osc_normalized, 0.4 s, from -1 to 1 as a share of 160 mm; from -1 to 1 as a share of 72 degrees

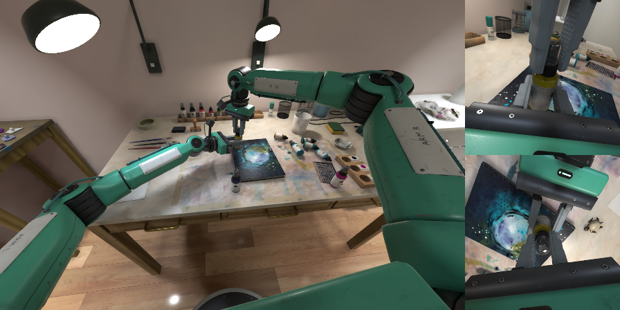R 695 -155 137, 0 1 -100, 73 68 0, 22. L 697 -162 89, 27 -95 -17, -96 -28 2, 32. Base. Camera 139 -17 500, 74 -15 -66, -20 -98 0

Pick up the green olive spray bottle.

[-0.001, 0.002, 0.001, -0.001, -0.002, 0.653, 1.00, -0.001, -0.002, 0.000, -0.003, 0.001, 0.001, 0.60, 0.000, 0.000, 0.000]
